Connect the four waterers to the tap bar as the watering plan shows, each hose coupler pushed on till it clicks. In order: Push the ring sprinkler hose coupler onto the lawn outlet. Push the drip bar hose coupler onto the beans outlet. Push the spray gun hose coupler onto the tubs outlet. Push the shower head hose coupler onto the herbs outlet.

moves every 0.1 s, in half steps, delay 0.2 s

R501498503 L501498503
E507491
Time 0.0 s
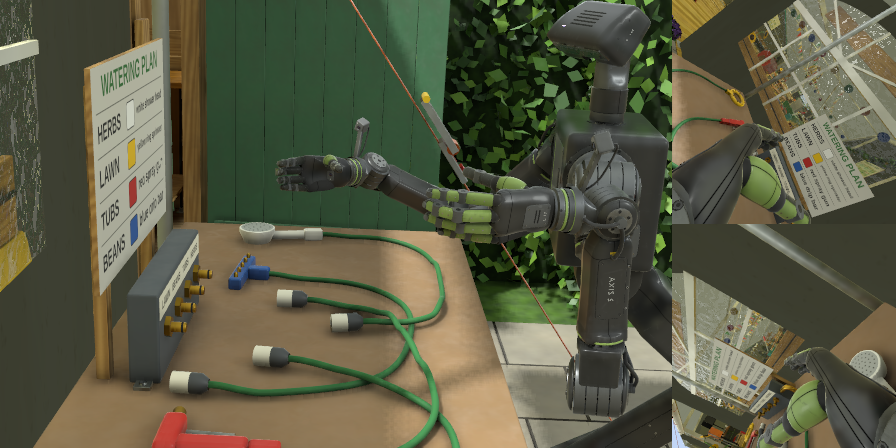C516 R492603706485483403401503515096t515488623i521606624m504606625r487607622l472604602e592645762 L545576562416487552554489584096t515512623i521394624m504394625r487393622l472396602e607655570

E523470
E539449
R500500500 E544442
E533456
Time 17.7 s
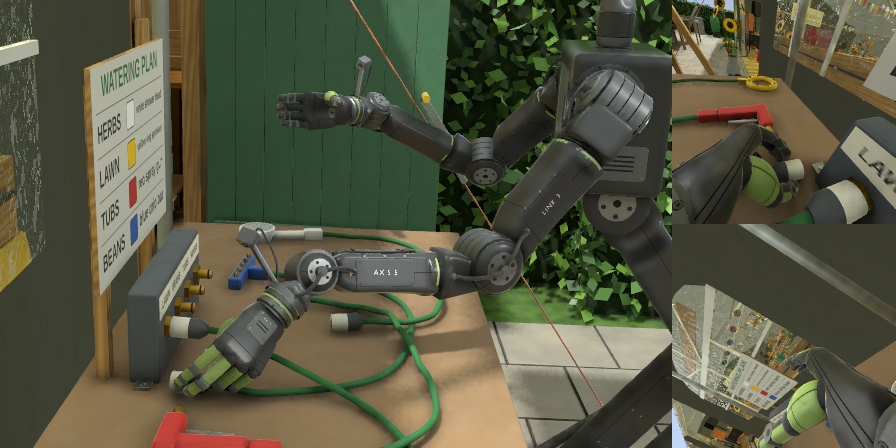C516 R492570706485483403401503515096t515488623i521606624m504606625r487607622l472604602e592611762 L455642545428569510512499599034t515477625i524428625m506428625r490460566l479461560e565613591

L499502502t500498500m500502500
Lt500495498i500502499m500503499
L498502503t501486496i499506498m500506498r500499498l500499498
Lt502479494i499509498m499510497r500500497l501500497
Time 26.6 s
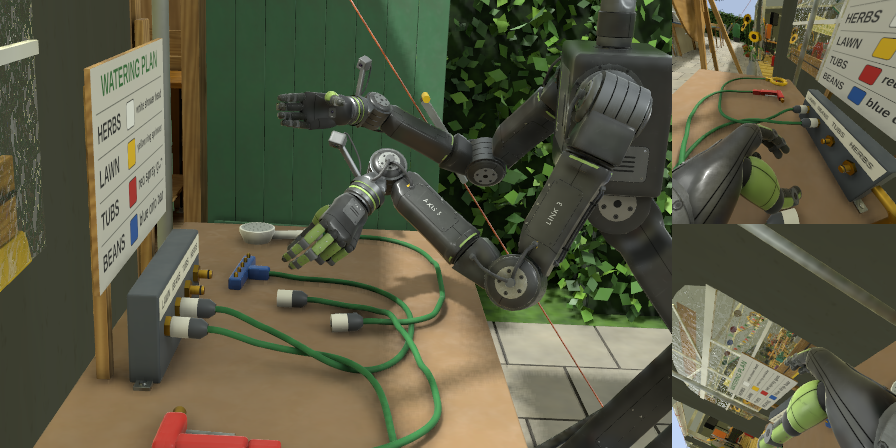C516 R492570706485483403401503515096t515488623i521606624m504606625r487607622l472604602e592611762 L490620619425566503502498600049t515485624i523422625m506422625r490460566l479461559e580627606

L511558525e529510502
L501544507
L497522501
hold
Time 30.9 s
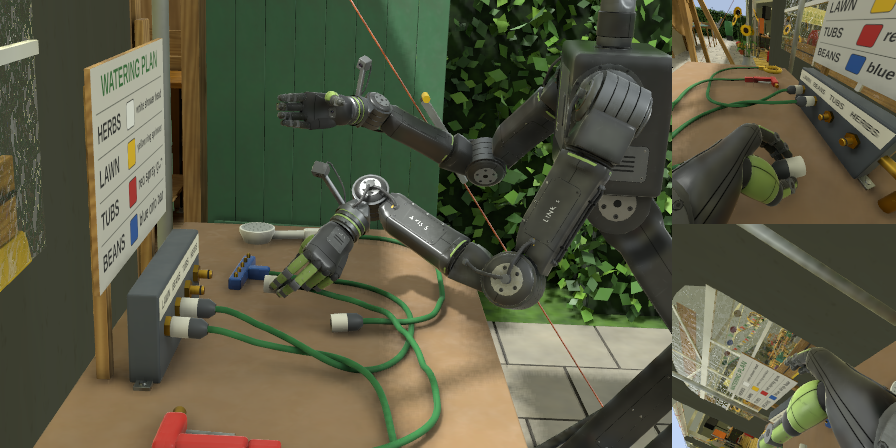C516 R492570706485483403401503515096t515488623i521606624m504606625r487607622l472604602e592611762 L482634619430571506506498600024t515472624i524434625m506434625r490458556l478458551e579625603

L452484425t501481495i498509498m500509497e476478469
L456486443501500503500t501480494i498510498e477478480
L460490462t502479493i498510497m500510496
L465494481
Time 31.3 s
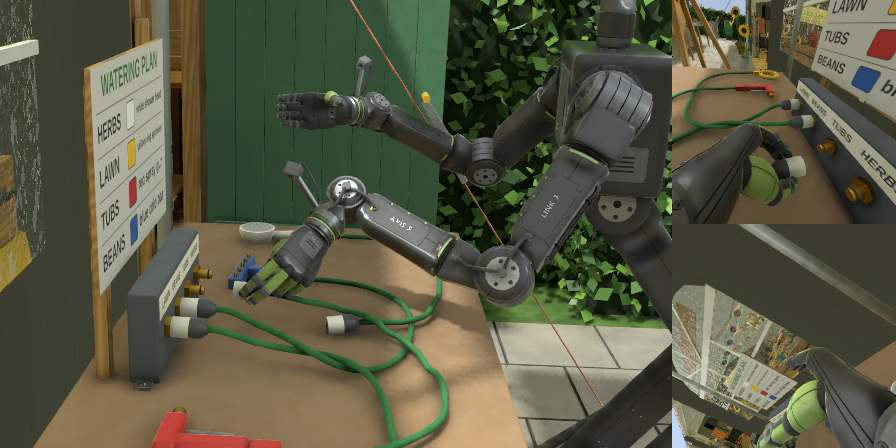C516 R492570706485483403401503515096t515488623i521606624m504606625r487607622l472604602e592611762 L471631602429571506506498600024t515472624i524434625m506434625r490457556l478458551e573620595

L472494493
L487496499t501482495i499509498m499509497
Lt500485496i500507498m499507498
hold
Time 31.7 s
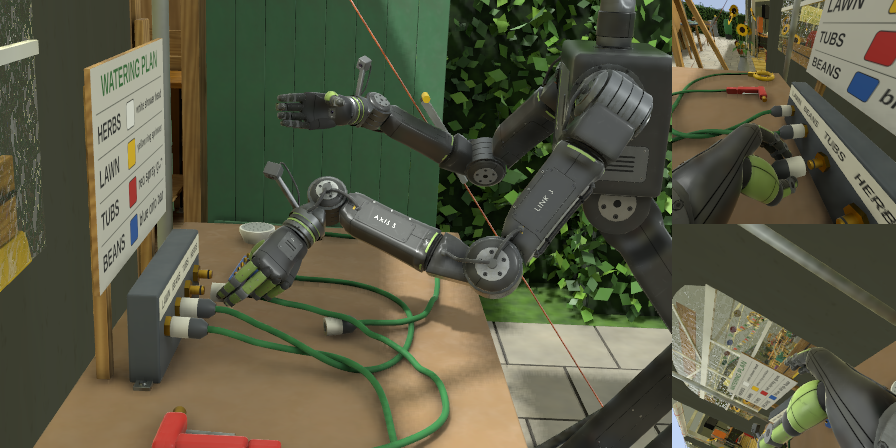C516 R492570706485483403401503515096t515488623i521606624m504606625r487607622l472604602e592611762 L463630599429570506506497600023t516472624i523434625m507434625r490457556l478458551e568617595

Li499508498
hold
hold
L502498501
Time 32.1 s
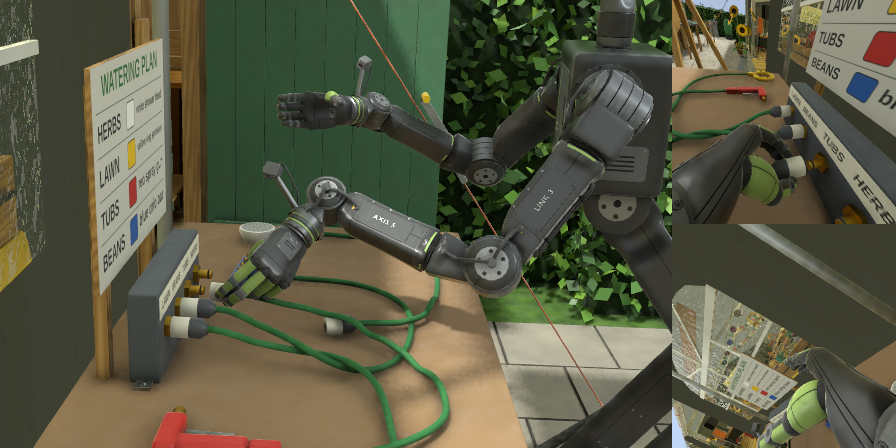C516 R492570706485483403401503515096t515488623i521606624m504606625r487607622l472604602e592611762 L463630599429570506506498600024t515472624i524434625m506434626r490457556l478458551e568617595

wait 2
L502496501
L495494504498498495500
L490492506498496492500
L490492506498498495500
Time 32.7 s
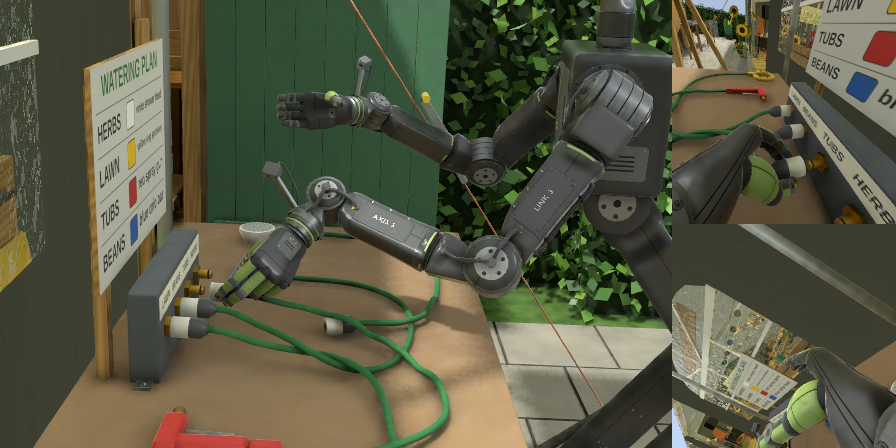C516 R492570706485483403401503515096t515488623i521606624m504606625r487607622l472604602e592611762 L463630599429570506506498600024t515472624i524434625m506434626r490457556l478458551e568617595

L491496504
L490498501
L491498500
hold
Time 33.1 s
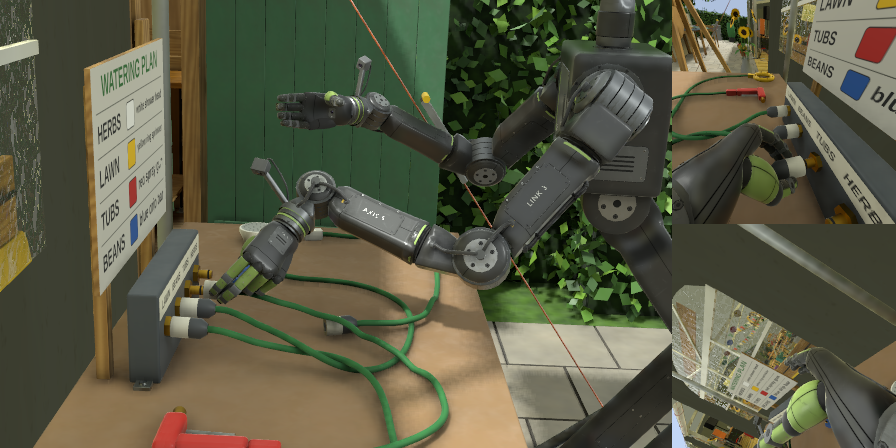C516 R492570706485483403401503515096t515488623i521606624m504606625r487607622l472604602e592611762 L460629600432573504504499600024t515472624i524434625m506434626r490457556l478458551e564614598

hold
hold
L495496502500498500500t502478493i499511497m500511496
L486496501t502475492i499513497m500513495
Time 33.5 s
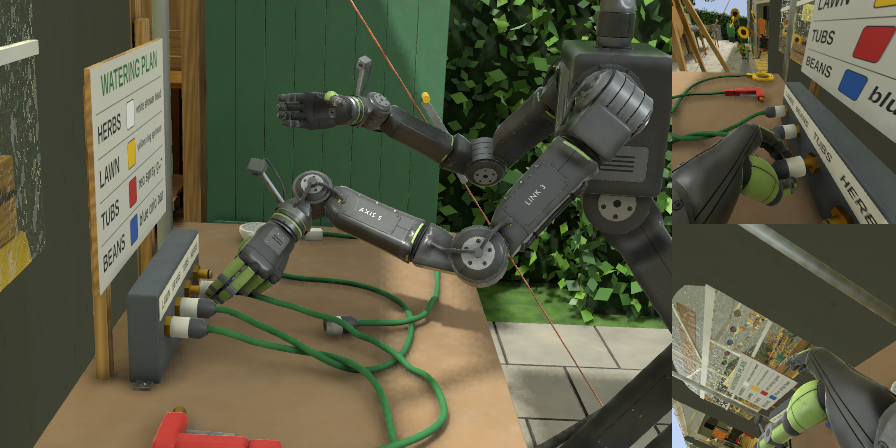C516 R492570706485483403401503515096t515488623i521606624m504606625r487607622l472604602e592611762 L459629600432573504504499600024t515472624i524434625m506434626r490457556l478458551e563613598

L482496504500498500500t502474491i498513496
L479496504502498501500t504471489i498514496m500515494
L477498503t506468487i498515495m499517493
L476496503499500502500t507465485i498517494m499518492
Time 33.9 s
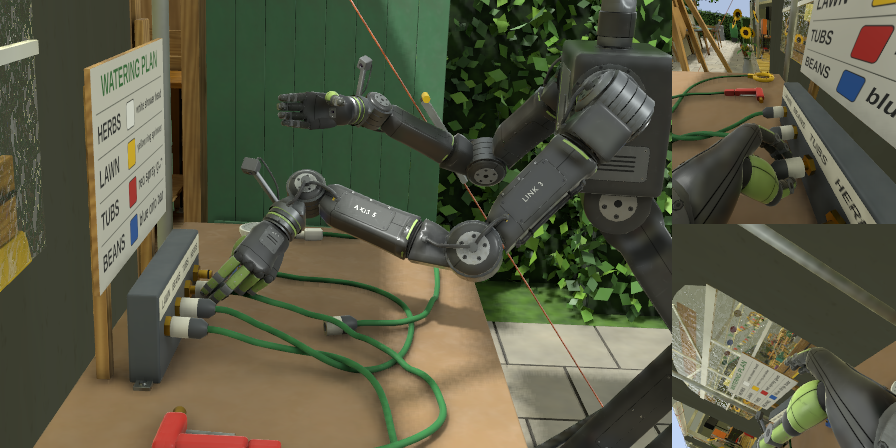C516 R493570706485483403401503515096t515488623i521606624m504606625r487607622l472604602e592611762 L456629600432573503502498600023t513472624i524435625m506434626r490457556l478458551e561612600

L470496504
L469498503t508465485
L476498503
hold
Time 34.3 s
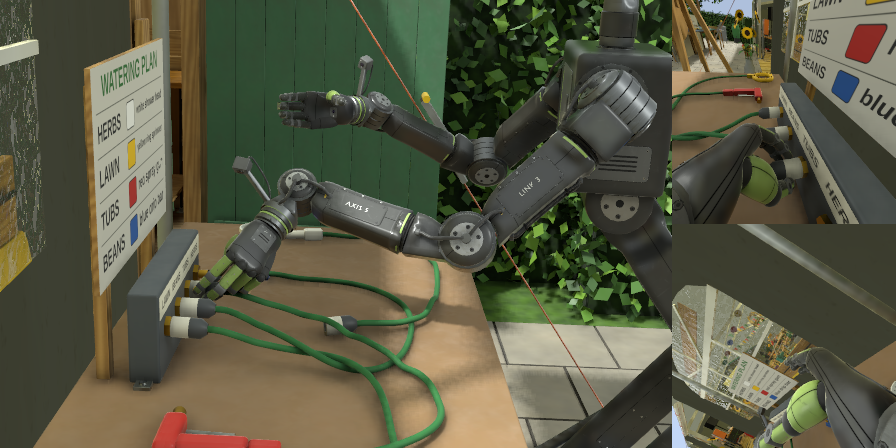C516 R493570706485483403401503515096t515488623i521606624m504606625r487607622l472604602e592611762 L454629600432573502501499600022t511471624i524436625m505434625r490457556l478458551e558609602

L490500501
L501500503
L503500502
L508500502
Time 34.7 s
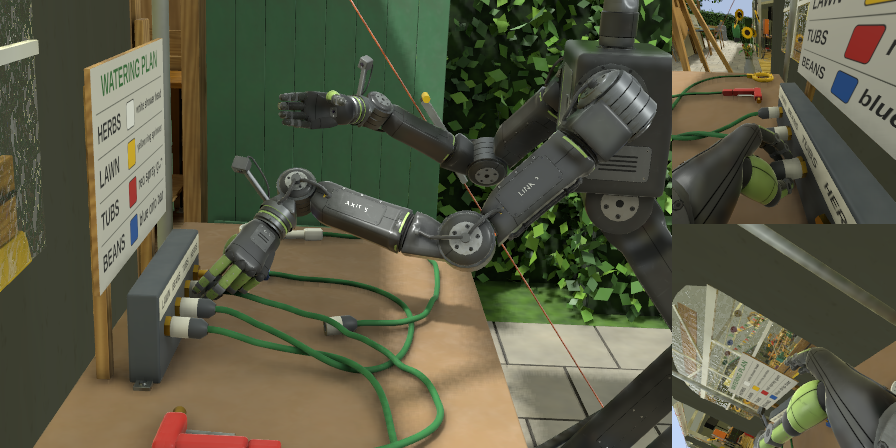C516 R493570706485483403401503515096t515488623i521606624m504606625r487607622l472604602e592611762 L453629600432573502501499600021t510471624i524436625m505434625r490457556l478458551e557609603

hold
hold
L501498503t505473490i498512496m500514494
L499498502t501491498i499504499m500505499
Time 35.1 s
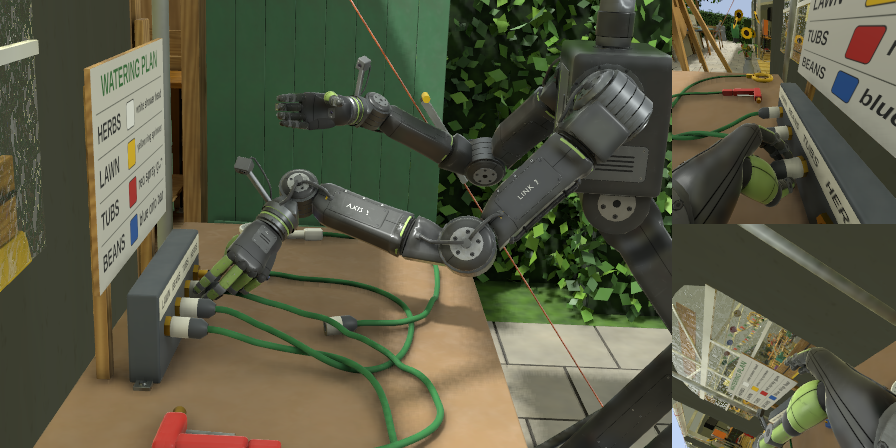C516 R492570706485483403401503515096t515488623i521606624m504606625r487607622l472604602e592611762 L454629600431573502501499600021t511471624i525436625m505434625r490457556l478458551e559611602

Lt500501500i500499500m500499500
L502498501t500503500i500497500m500497500
Lt500504500i500495500m500495500
L502496501t502510500i499490500m500491499r500502504l500501504
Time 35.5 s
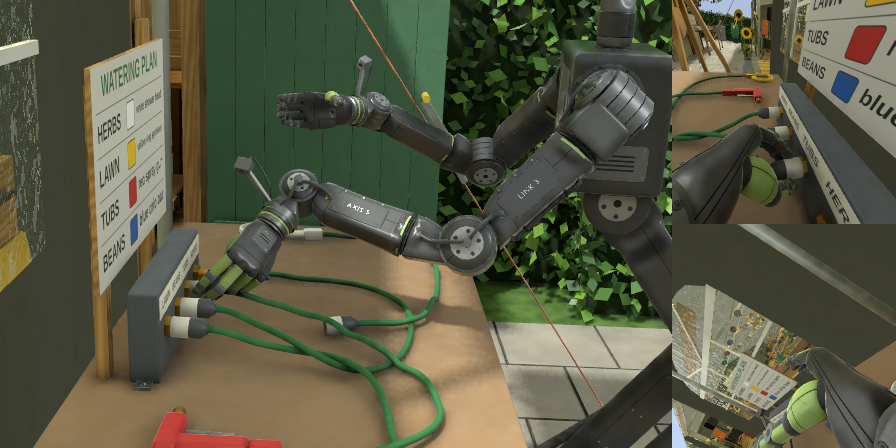C516 R492570706485483403401503515096t515488623i521606624m504606625r487607622l472604602e592611762 L454629600431573502502499600025t511473624i525434625m505432626r490457556l478458551e559610602

L502494501t503508500i499490500m501493499r500501504l500501503
L504490500t503505500i499495500m501497500r500502507l501502506
L519480499t502504500i500497500m501497500l500501503e505502487
L538468498r500500503l500500503
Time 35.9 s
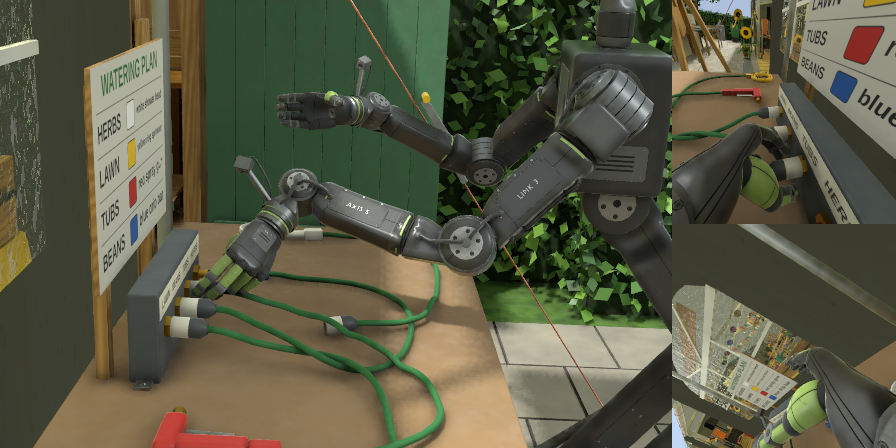C516 R492570706485483403401503515096t515488623i521606624m504606625r487607622l472604602e592611762 L454629601432573502502499600043t513481624i524424625m506424625r490458559l478459554e559610602

L562460500500498500500m500498500r500500502l500500502
L582460504501496503500r500500502
L596474508500496504500
L602490506499494506500r500500502l501500501e559536476
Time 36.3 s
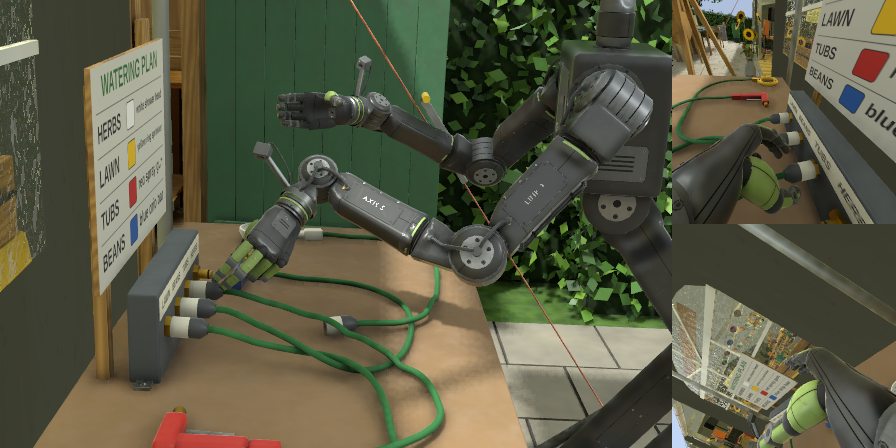C516 R492570706485483403401503515096t515488623i521606624m504606625r487607622l472604602e592611762 L464622601431573502501498600047t514484624i524422625m506421625r490459564l478460558e563613598

L605498508499492506500e561534477
L604500510500494504500e563532482
L606500511500494504500e571536500
L606500511500494504500e582544530
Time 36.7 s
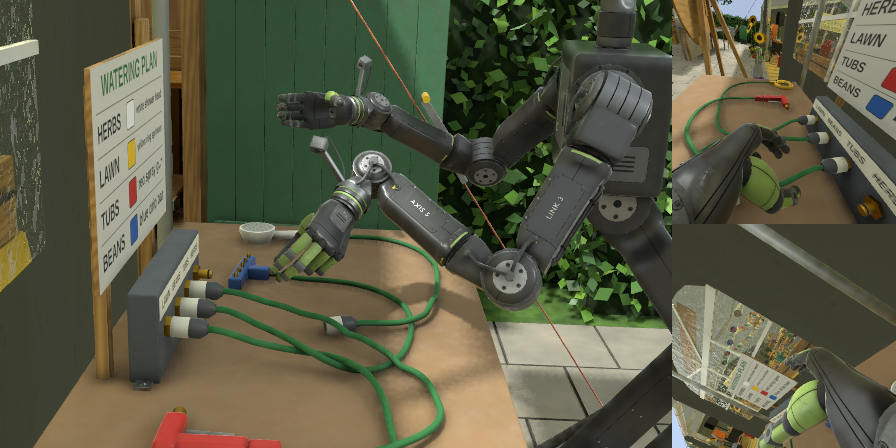C516 R492570706485483403401503515096t515488623i521606624m504606625r487607622l472604602e592611762 L486620602428570499497498600048t514484624i524422625m506421625r490459566l479461559e576621593

L606504511500492504500e595546551
L602510511499492506500e599536544
L578536507499494506500
L549562502
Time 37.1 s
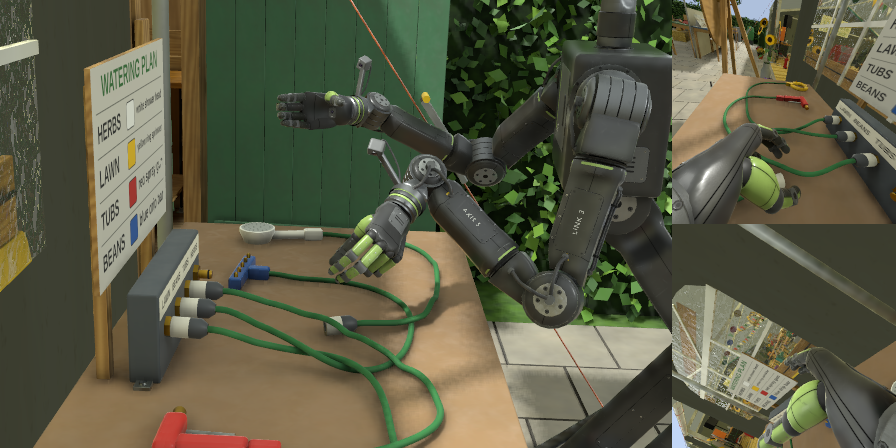C516 R492570706485483403401503515096t515488623i521606624m504606625r487607622l472604602e592611762 L509620603426567495492498600048t514484624i524422625m506421625r490459566l479461559e594630597

L522560498
L504544497500498500500
L498522499
hold
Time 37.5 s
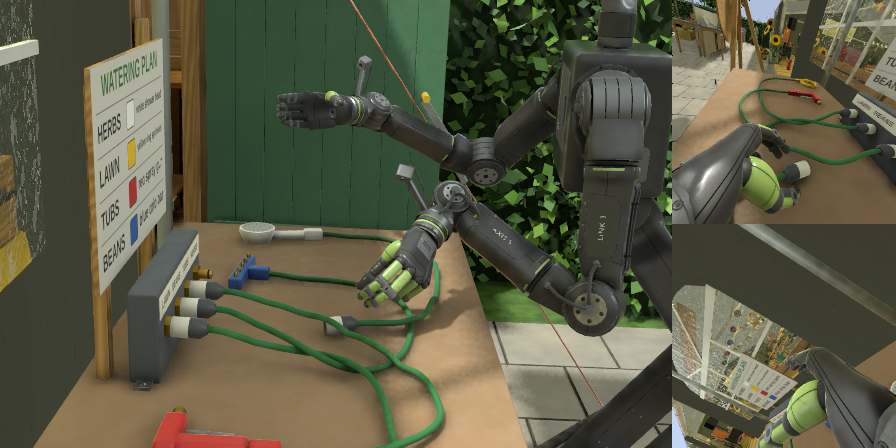C516 R492570706485483403401503515096t515488623i521606624m504606625r487607622l472604602e592611762 L518631604425565493489498599048t514484624i524422625m506421625r490459566l479461559e611633598

hold
hold
L486504492500494496500t501496500i500504500m500505500
L472512484503488490500t501495500i499502500m500502500r500500499
L465516481504484489500t500496500i500503500m500504500r500501500e449498517
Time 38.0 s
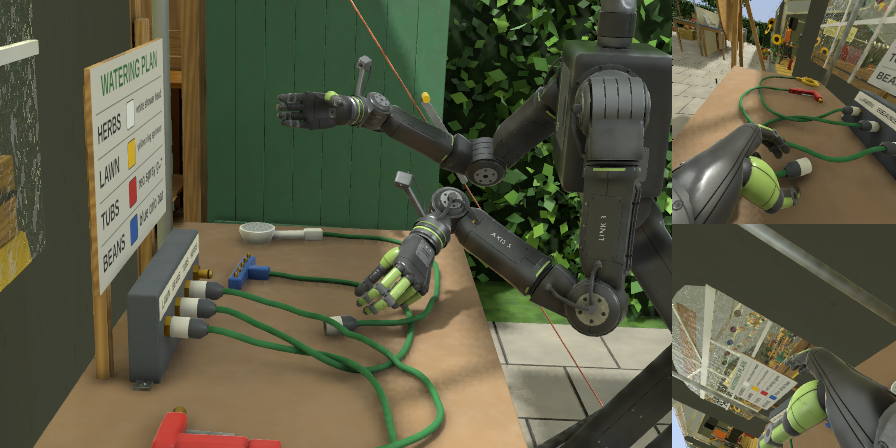C516 R492570706485483403401503515096t515488623i521606624m504606625r487607622l472604602e592611762 L518633604425565493489498599048t514484624i524422625m506421625r490459566l479461559e612633599

L465518481502484488500t500494499i500503500m500503499r500500499
L476522486502490492500t500501500i500499500m500501500r500501500
L490524494t500494499i500502500m500503499r500500499l500500499
L497522496t500498501i500504501m500504501r500500501l500500501
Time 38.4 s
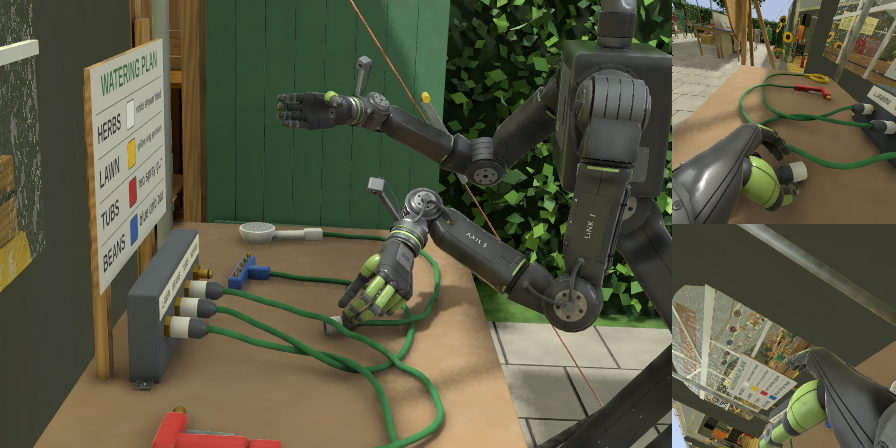C516 R492570706485483403401503515096t515488623i521606624m504606625r487607622l472604602e592611762 L511638600432572487478498598039t515479624i524426625m506426625r490460566l479461559e602633603

L499518497500500500500i500504500
L499512497t500498501i500505500m500504501
L498504499t500496500i500506500m500505500
L498502499t500495500m500506500
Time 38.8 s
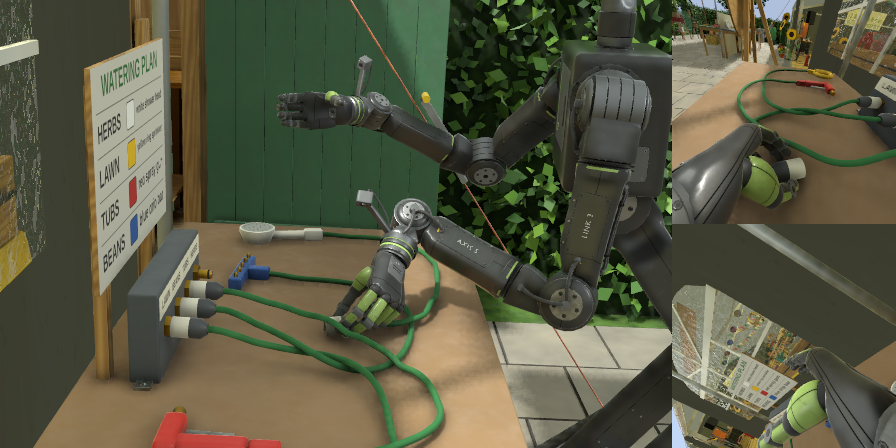C516 R492570706485483403401503515096t515488623i521606624m504606625r487607622l472604602e592611762 L509642599433573486477497597032t515476624i524428626m506429625r490460566l479461559e602633604

Lt500494500i500505500m500506500
L497502501t500495499m500503499r500500499
Lt501486496i499508498m499507497r500500497l500500498
L498502499t502478493i498511497m499511496
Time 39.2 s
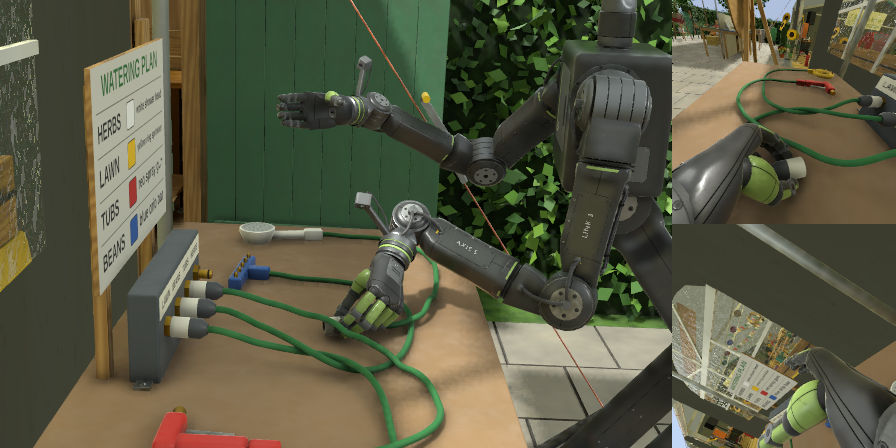C516 R492570706485483403401503515096t515488623i521606624m504606625r487607622l472604602e592611762 L509643599433573486476498597026t515474625i524434626m507434626r490460567l479461560e602633604

Lt502477493i498512496m499512496r500500497l501500497
L500502500r500500497
Lr500500497l501500498
L500498500r500500497l500500498
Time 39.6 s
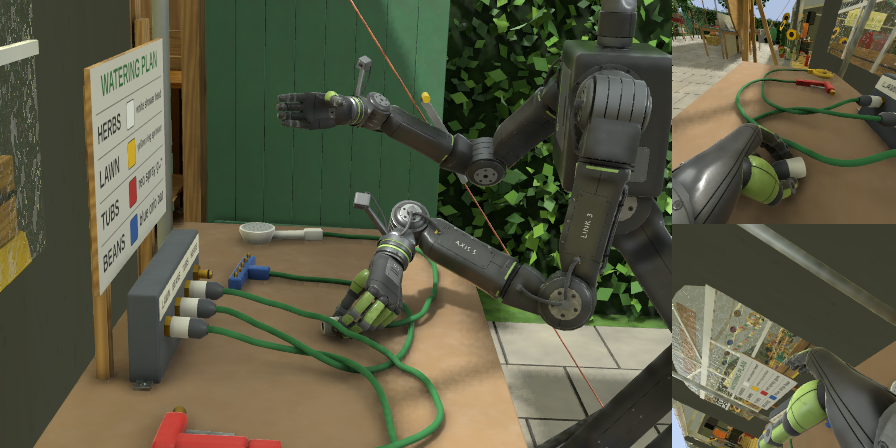C516 R492570706485483403401503515096t515488623i521606624m504606625r487607622l472604602e592611762 L508643599433573486477498597023t515473625i524435626m506435625r490460564l479460558e601633604

L499482502500502500500
L494464503500506500500r500500497l500500498
L473452512500510500500t501483495i499508498m500507497l500499498e464492494
L452452521500514500500r500499497l500499498
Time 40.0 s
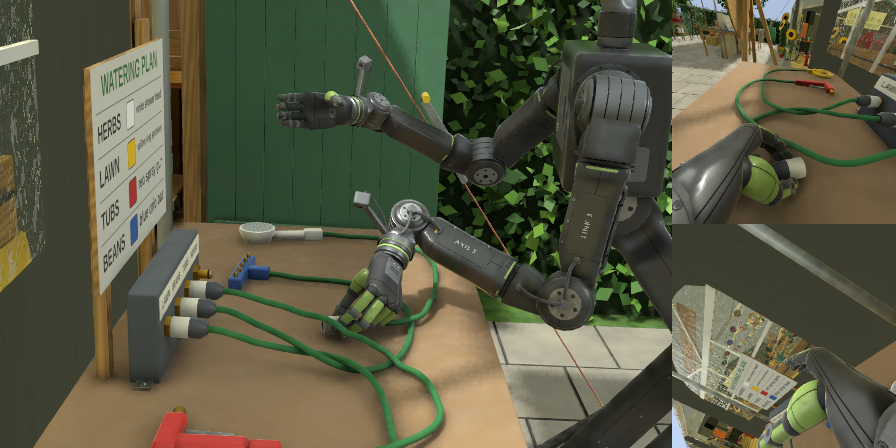C516 R492570706485483403401503515096t515488623i521606624m504606625r487607622l472604602e592611762 L508642599433573486477498597023t515473625i524436625m506435625r490460560l479460555e601633604

L432464528500514500500l500499498
L421476536501514503500l500499498
L417484538499514502500t502482495m499509497r499499499e435478519
L418484537500516500500t502480494i498510497e429470504
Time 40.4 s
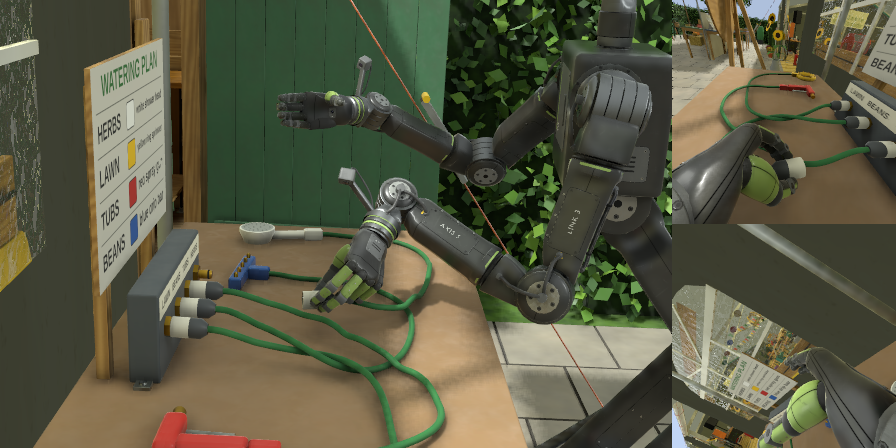C516 R492570706485483403401503515096t515488623i521606624m504606625r487607622l472604602e592611762 L497633604432573492487498599023t515473625i524435626m507434625r490459557l479459553e590630605

L419484535502516501500t502478494i498511497m499511496r499498499e429462492
L425486532501514503500t502477493e433458485
L438490521e446464495
L450492511500504500500e459472507
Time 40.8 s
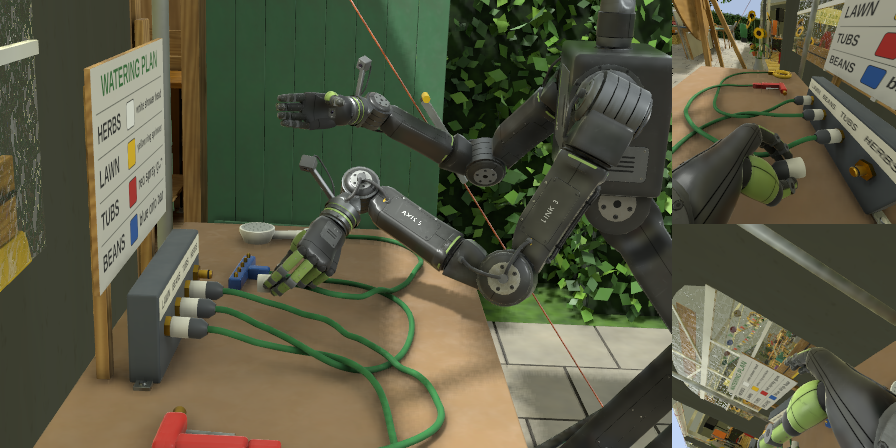C516 R492570706485483403401503515096t515488623i521606624m504606625r487607622l472604602e592611762 L478630613431572500498498600023t515473625i524435626m506435626r490458556l478458551e575624607

L459494507e468478512
L470496504e474480502
L486496501t502481494i499510497m500510496
L497496498t501484496i499509498m500508497
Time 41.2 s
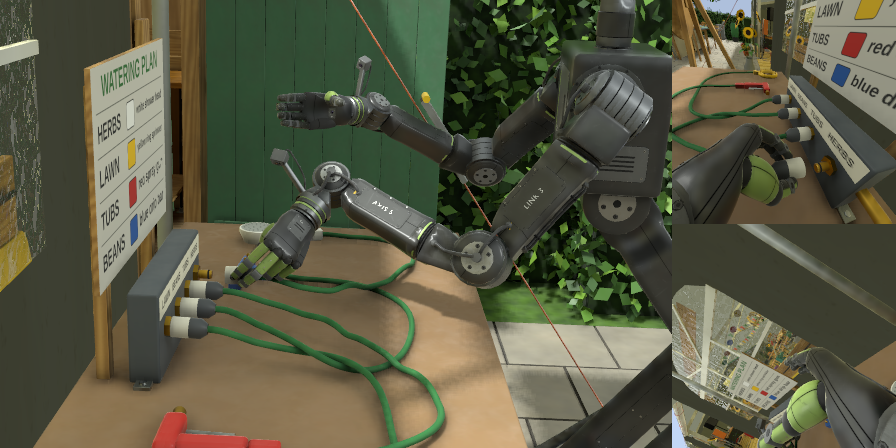C516 R492570706485483403401503515096t515488623i521606624m504606625r487607622l472604602e592611762 L466629617431572503502498600023t515473625i524435626m506435626r490457556l478458551e565617607

hold
hold
L497498505
L492500510
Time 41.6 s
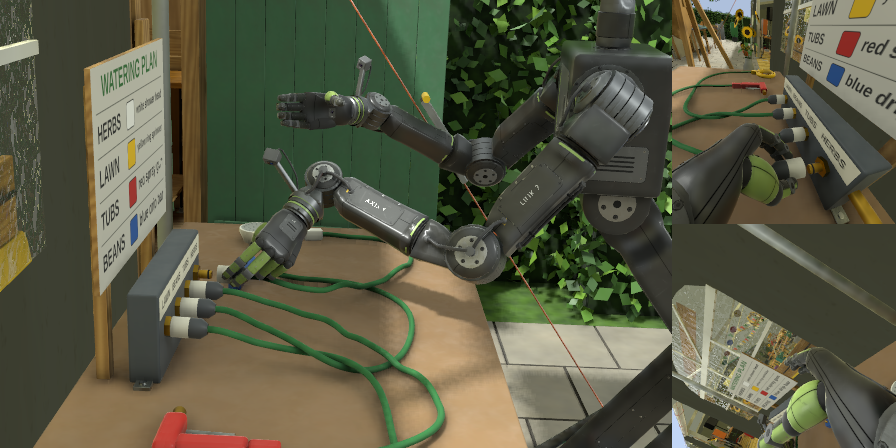C516 R492570706485483403401503515096t515488623i521606624m504606625r487607622l472604602e592611762 L464628617431572503502498600023t515473625i524435626m506435626r490457556l478458551e563616607

L491500509500498500500
L491498504
L490496501
L491498500
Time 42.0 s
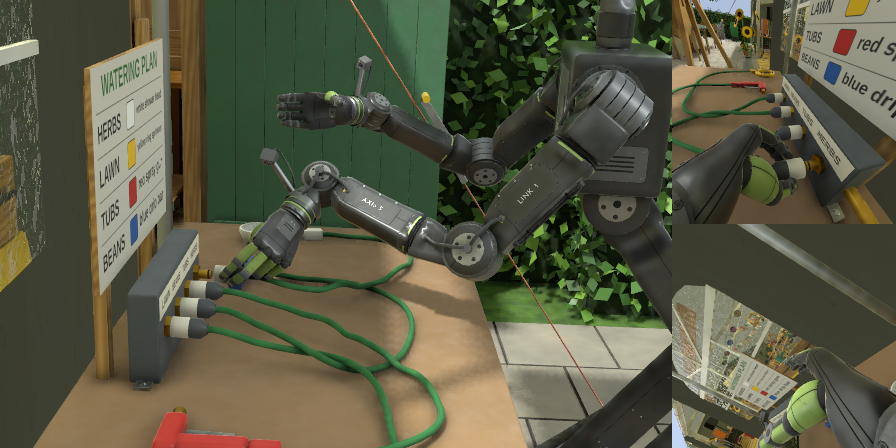C516 R492570706485483403401503515096t515488623i521606624m504606625r487607622l472604602e592611762 L462629619431572503502498600023t514473625i524436626m506435626r490457556l478458551e562615609

Lt503482495
Lt504480494i499509497m500509497
Lt505478493i499510496m500510496
Lt505477493m500511496
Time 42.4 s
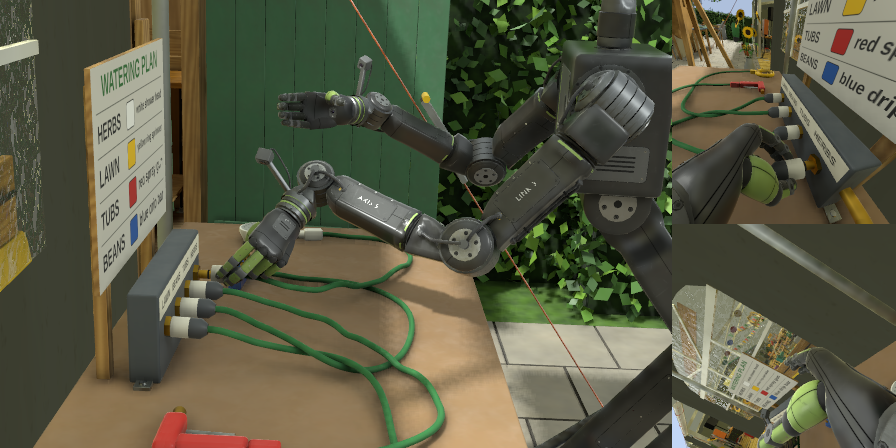C516 R493570706485483403401503515096t515488623i521606624m504606625r487607622l472604602e592611762 L461629619431572502501498600023t513473625i524436626m506435626r490457556l478458551e561614610

L498496499i498510497
L505496498
L513496498
L513498498t502480494i499509497m500509496
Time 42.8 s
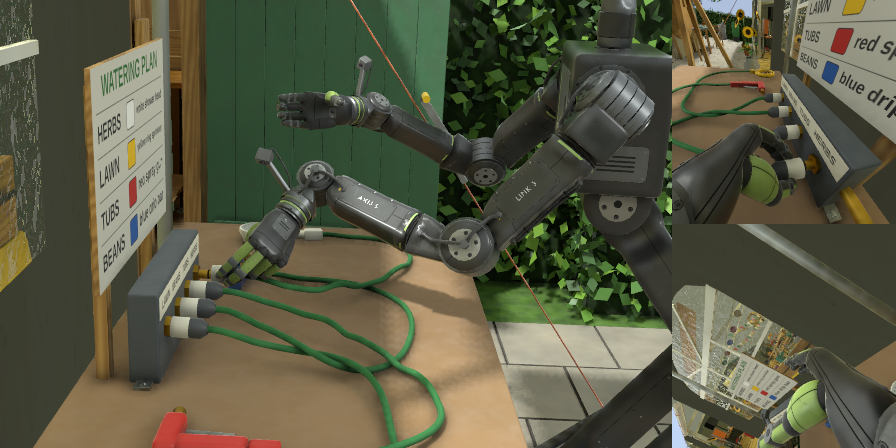C516 R492570706485483403401503515096t515488623i521606624m504606625r487607622l472604602e592611762 L461629619431572502501498600023t514473625i524436625m506435625r490457556l478458551e561614610

Lt501483496i499508498m500508497
hold
hold
L497496501t502483495
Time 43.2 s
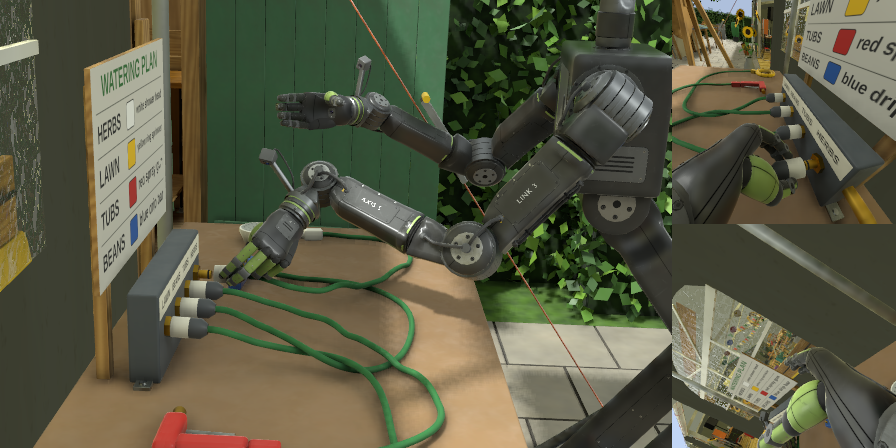C516 R492570706485483403401503515096t515488623i521606624m504606625r487607622l472604602e592611762 L462629619431572502502498600023t514473625i524436625m506435626r490457556l478458551e562615609

L493496501501498498500
L491496500
L491496500
L494496499t503482495
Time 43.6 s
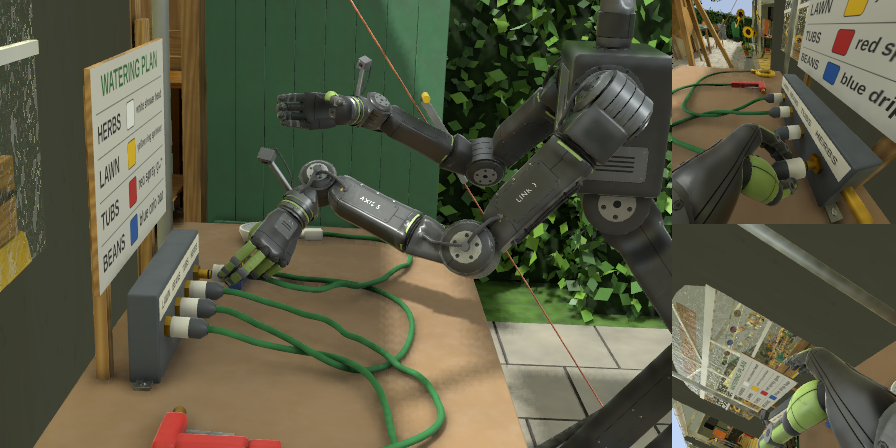C516 R492570706485483403401503515096t515488623i521606624m504606625r487607622l472604602e592611762 L461629619431572502501498600023t514473625i524436626m507435626r490457556l478458551e561614610

Lt504480494i499509497m499509496
Lt503478493i499510497m499510496
Lt504477493i498511497m500511496
hold
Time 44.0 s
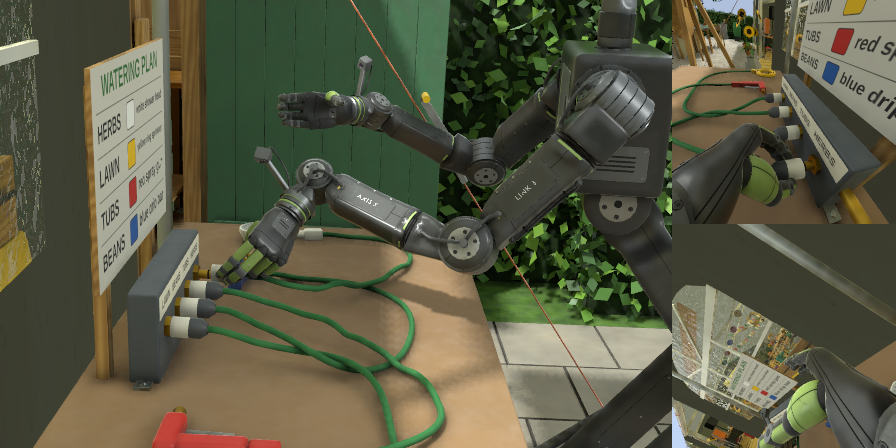C516 R493570706485483403401503515096t515488623i521606624m504606625r487607622l472604602e592611762 L461629619431573502500498600023t513473625i524436625m506435625r490457556l478458551e560613611

L505498498t504477493
L513498498
L513498498t503480494i499509497m499509496
Lt503483495i499508497m499508497
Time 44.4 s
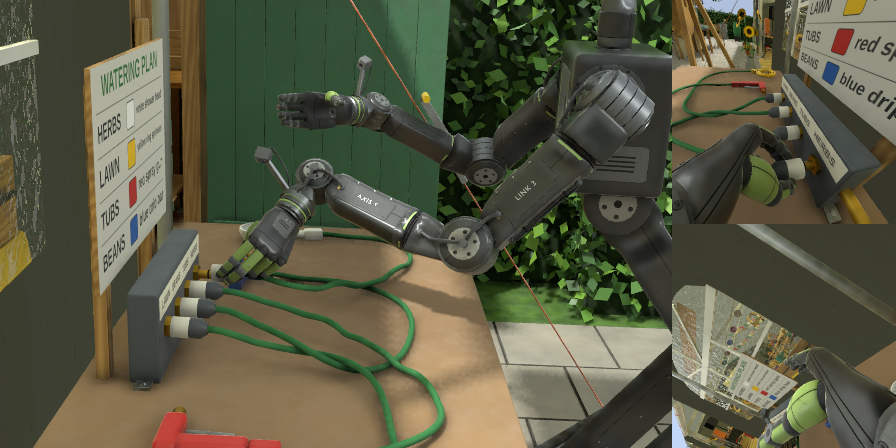C516 R492570706485483403401503515096t515488623i521606624m504606625r487607622l472604602e592611762 L461629619431573502501498600023t514473625i523436626m507435625r490457556l478458551e561613610

hold
Li499508498
Lt502483496
L497500498
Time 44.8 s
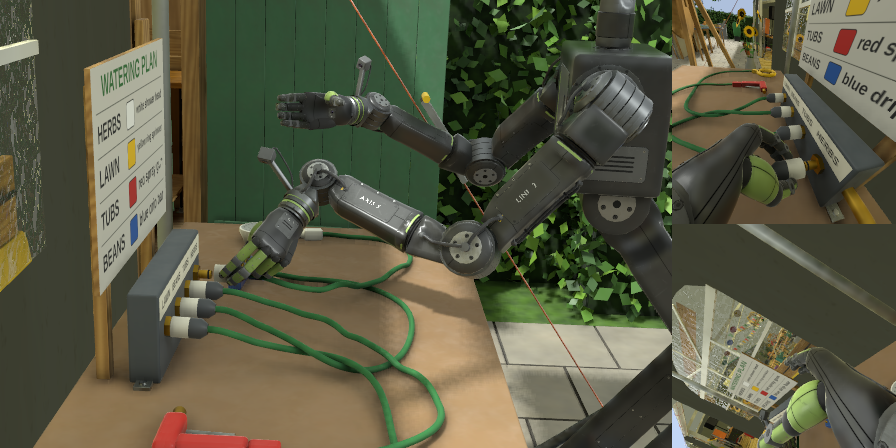C516 R492570706485483403401503515096t515488623i521606624m504606625r487607622l472604602e592611762 L462629619431572502501498600023t514473625i524436625m506435625r490457556l478458551e562614610

L492500498
L491498500
L491498500
hold
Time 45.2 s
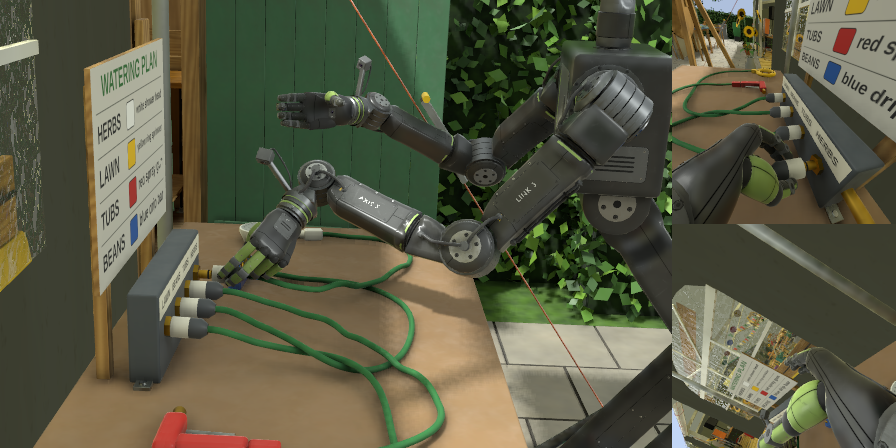C516 R492570706485483403401503515096t515488623i521606624m504606625r487607622l472604602e592611762 L461629619431573502501498600023t514473625i524436626m506435625r490457556l478458551e561614610

hold
hold
L494498499t503476493i498511497m500511496
L484498500497498501500t503473491i498513496m500513495
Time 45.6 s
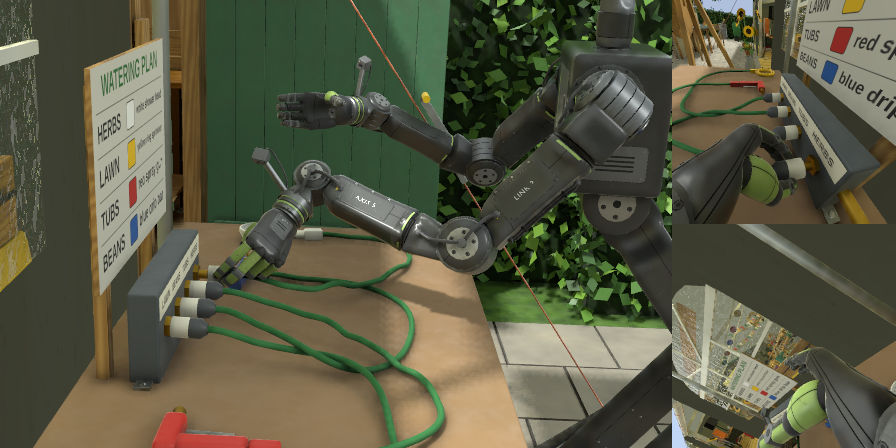C516 R492570706485483403401503515096t515488623i521606624m504606625r487607622l472604602e592611762 L460629619431573502501498600023t514473625i524436626m506435625r490457556l478458551e560613611

L481496501499496502500t503472491
L480496503t506469489i498514495m499515494
L478498502t506466486i497516494m499517492
L476498503500500500500t507463484i497518493m499519491
